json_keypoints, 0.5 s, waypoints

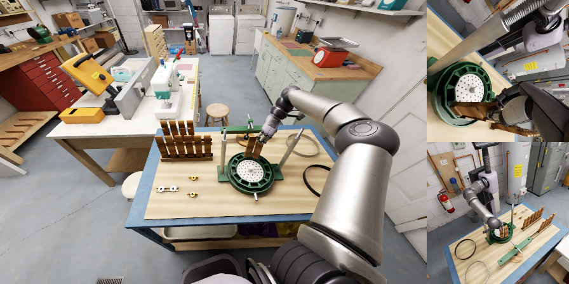R 486 -344 1045, 25 15 -96, -70 71 -7, 5, tips 12 30 106, 18 48 103, 4 48 106, -8 34 56. Base. Head -16 47. Camera 127 -24 1500, 65 -18 -73, -27 -96 0
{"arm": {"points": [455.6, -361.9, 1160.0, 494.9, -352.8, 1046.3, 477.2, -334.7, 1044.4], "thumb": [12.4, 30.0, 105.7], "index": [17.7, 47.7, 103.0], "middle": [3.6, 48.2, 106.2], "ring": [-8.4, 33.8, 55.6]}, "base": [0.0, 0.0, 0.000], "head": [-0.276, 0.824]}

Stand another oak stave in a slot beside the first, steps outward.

{"arm": {"points": [456.1, -362.0, 1159.3, 500.0, -357.7, 1046.0, 473.0, -330.0, 1043.2], "thumb": [10.2, 20.7, 105.0], "index": [16.0, 52.5, 103.0], "middle": [3.6, 55.6, 106.1], "ring": [-8.4, 33.8, 55.3]}}
